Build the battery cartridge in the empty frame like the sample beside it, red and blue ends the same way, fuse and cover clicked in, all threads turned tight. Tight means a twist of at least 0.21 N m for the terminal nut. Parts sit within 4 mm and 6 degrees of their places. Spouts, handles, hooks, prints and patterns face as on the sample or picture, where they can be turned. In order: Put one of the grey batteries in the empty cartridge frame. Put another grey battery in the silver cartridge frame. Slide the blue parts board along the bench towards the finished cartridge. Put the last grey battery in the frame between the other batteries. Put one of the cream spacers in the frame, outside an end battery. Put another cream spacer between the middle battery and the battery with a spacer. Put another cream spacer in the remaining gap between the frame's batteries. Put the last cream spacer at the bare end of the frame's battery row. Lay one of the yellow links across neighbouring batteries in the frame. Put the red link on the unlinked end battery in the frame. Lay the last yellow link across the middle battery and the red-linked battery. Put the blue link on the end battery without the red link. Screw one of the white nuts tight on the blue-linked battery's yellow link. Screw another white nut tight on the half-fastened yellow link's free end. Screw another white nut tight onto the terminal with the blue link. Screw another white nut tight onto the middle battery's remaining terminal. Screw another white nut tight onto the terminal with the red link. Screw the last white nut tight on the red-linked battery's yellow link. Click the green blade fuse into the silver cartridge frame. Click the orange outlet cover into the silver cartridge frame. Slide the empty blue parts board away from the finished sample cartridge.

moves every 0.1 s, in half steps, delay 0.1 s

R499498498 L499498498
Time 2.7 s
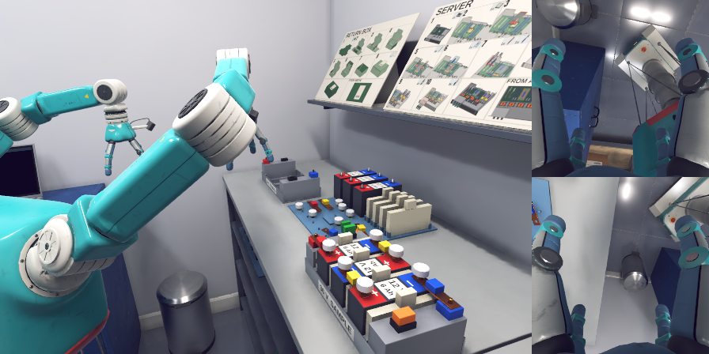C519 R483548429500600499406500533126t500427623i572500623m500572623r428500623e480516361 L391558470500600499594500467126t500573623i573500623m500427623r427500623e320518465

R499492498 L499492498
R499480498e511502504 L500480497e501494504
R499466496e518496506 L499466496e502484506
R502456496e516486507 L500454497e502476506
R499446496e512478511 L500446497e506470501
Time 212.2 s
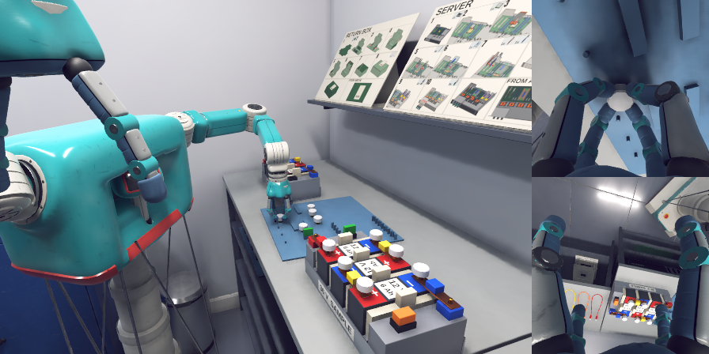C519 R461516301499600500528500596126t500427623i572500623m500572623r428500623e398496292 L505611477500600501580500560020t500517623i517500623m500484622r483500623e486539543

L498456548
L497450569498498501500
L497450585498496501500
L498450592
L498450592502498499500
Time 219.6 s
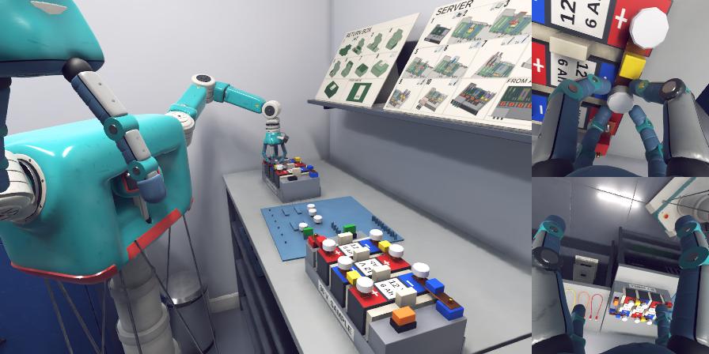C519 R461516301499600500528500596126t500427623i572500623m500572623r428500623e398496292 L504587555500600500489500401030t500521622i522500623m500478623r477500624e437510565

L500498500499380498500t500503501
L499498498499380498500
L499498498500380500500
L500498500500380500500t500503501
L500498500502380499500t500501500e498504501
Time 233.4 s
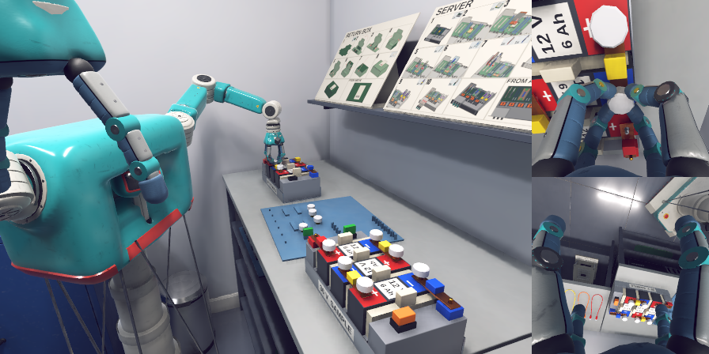C519 R461516301499600500528500596126t500427623i572500623m500572623r428500623e398496292 L505587555500600500433500426019t500515622i515500622m500483623r482500622e437510565

L497494503500612500500i466499472m499537472r536499474
L497494503500586500500i466499472m499536472r536499474
L497494503501544502500i466499472m499537472r536499474
Li466499472m498537472r536498474
Li466498472m498537471r536498474
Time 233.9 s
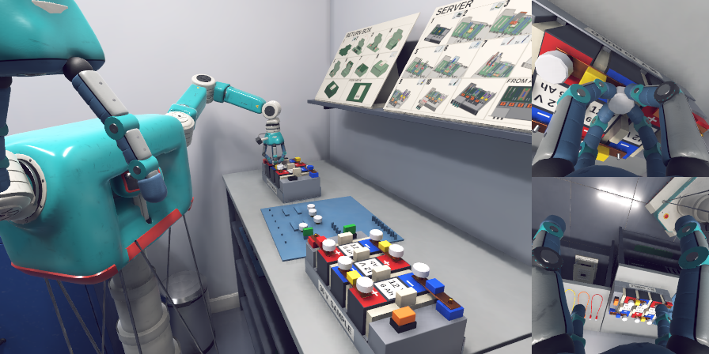C519 R461516301499600500528500596126t500427623i572500623m500572623r428500623e398496292 L504587555500600500400500497019t500515622i515500622m500483623r482500622e437510565

Li466498472m498537471r536498474
Lt500488493i480499488m499521488r521499489
Lt500501500i499500500m500501500r501500500
L500494503500498500500t500502500i501500500m500499500r499500500
Lt500502500i502500500m500498500r498500500
L498498501500472500500t500503499i503500499m500497499r497500499
L498498501500426500500t500502500
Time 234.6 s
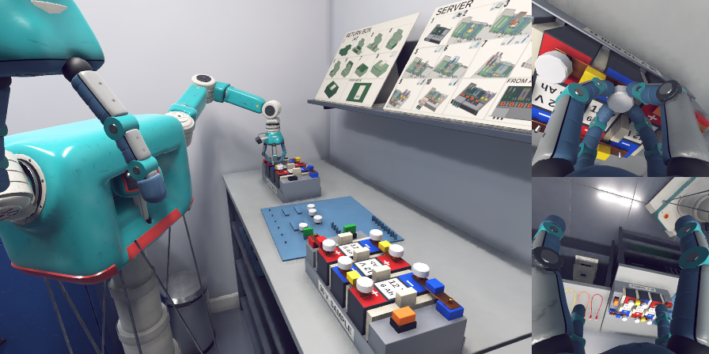C519 R461516301499600500528500596126t500427623i572500623m500572623r428500623e398496292 L504587555500600500400500497024t500518622i518500624m500480624r480500623e437510565

L498498501499394498500r499500500
L500498500499384498500m500499500e498504501
L499498498500382500500
L499498498500380500500i502500500m500499500
L497498500500380500500t500501500i503500500r499500500
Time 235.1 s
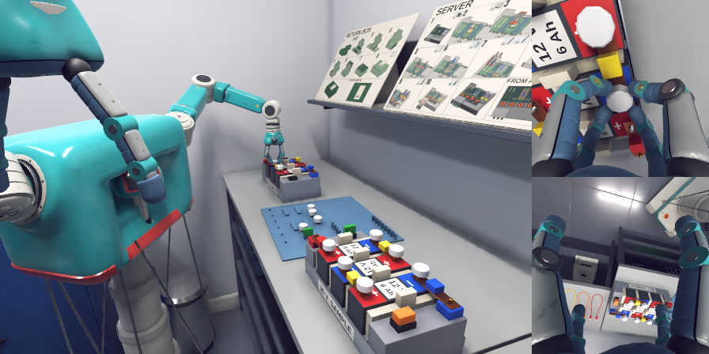C519 R461516301499600500528500596126t500427623i572500623m500572623r428500623e398496292 L504587555500600500439500421028t500520622i520500623m500478623r478500623e437510565

L498498501502380499500t500502500
L500498500502380499500t500503501
L500498500499380498500
L499498498499380498500
L500498500502380499500e497502503
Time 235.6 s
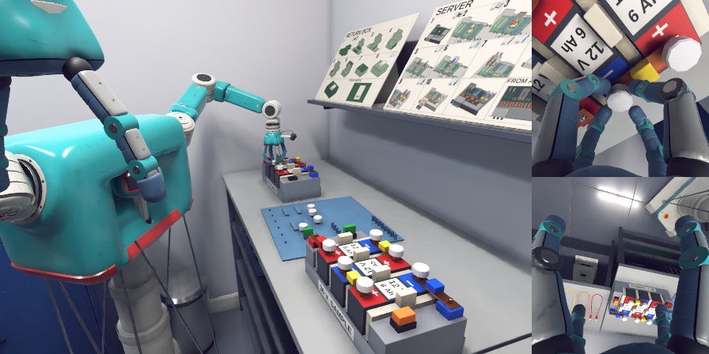C519 R461516301499600500528500596126t500427623i572500623m500572623r428500623e398496292 L504587555500600500543500410030t500521622i523500623m500477623r477500623e438509565

L498498501500380500500t500502501
L500498500499380498500
L498498501500380500500
L497496500500382500500
L499498498500380500500r499500501
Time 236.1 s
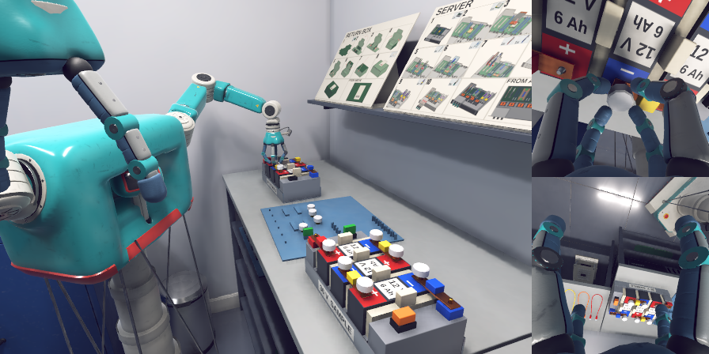C519 R461516301499600500528500596126t500427623i572500623m500572623r428500623e398496292 L504587555500600500600500498032t500523623i523500623m500477623r478500623e438509565

L500498500502380499500
L500498500502380499500e501504502
L500498500500380500500
L500498500499380498500
L498498501500380500500
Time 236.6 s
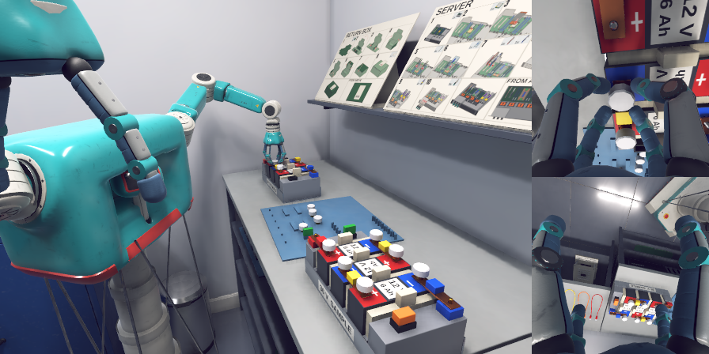C519 R461516301499600500528500596126t500427623i572500623m500572623r428500623e398496292 L504587555500600500548500588032t500523623i523500623m500477623r477500623e438508565

L498498501500380500500
L507496499500380497500
L515496503502380496500m500500501
L521498506502378496500m500499501r510500497
L503502500500404500500r504500499
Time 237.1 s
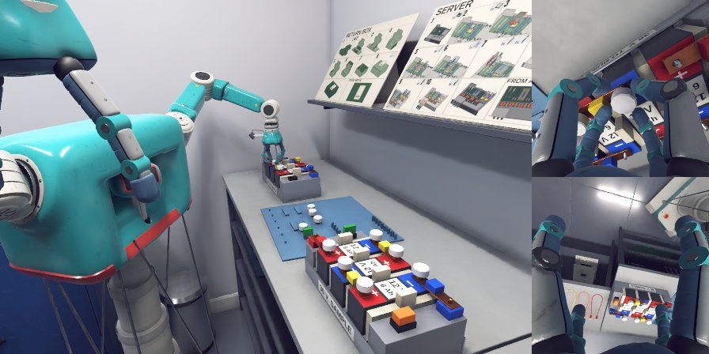C519 R461516301499600500528500596126t500427623i572500623m500572623r428500623e398496292 L504586555500600500444500583032t500523623i523500623m500477623r474500624e438507564

L496496498500452497500r501500500
L496496501500486500500m500499500
L498498501500498500500
hold
hold
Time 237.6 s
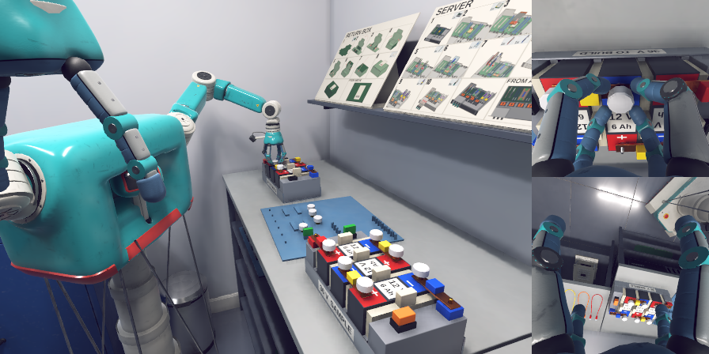C519 R461516302499600500528500596126t500427623i572500623m500572623r428500623e398496292 L504587555500600500414500551033t500523623i523500623m500477623r477500624e438507564

Lt500495500i496500501m500505500r506500500
hold
Lt500495500m500505500r506500500
Lt500495500i494500500m500506500r502500499
Lt500495500i494500500m500501500r501500499
